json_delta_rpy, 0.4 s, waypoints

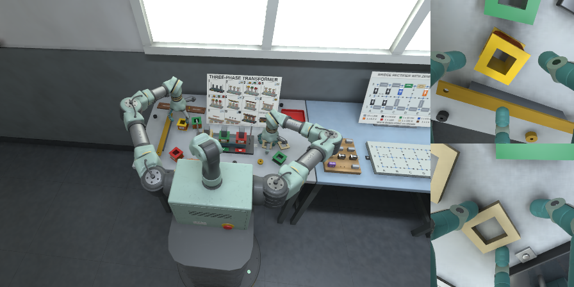R 480 -243 15, 0 1 -100, -41 91 1, 64, tips 0 -37 147, 36 21 146, -36 21 147. L 591 268 91, 0 0 -100, -59 -80 0, 85, tips 0 51 147, 44 -25 147, -44 -25 147. Base. Camera -364 -79 1175, 58 9 -81, 11 -99 -3

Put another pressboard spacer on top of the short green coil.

{"right": {"position": {"x": -0.5, "y": -0.8, "z": -4.2}, "rotation": {"roll": -0.2, "pitch": -0.1, "yaw": 0.0}, "grip": 0.29, "thumb": {"thumb_x": 0.0, "thumb_y": 7.2, "thumb_z": -0.6}, "index": {"index_x": -7.2, "index_y": -3.9, "index_z": -0.5}, "middle": {"middle_x": 6.7, "middle_y": -4.2, "middle_z": -0.7}}, "left": {"position": {"x": 0.4, "y": -0.5, "z": -0.2}, "thumb": {"thumb_x": 0.0, "thumb_y": 0.2, "thumb_z": 0.0}, "index": {"index_x": -0.2, "index_y": 0.2, "index_z": 0.0}, "middle": {"middle_x": -0.3, "middle_y": -0.1, "middle_z": 0.0}}}
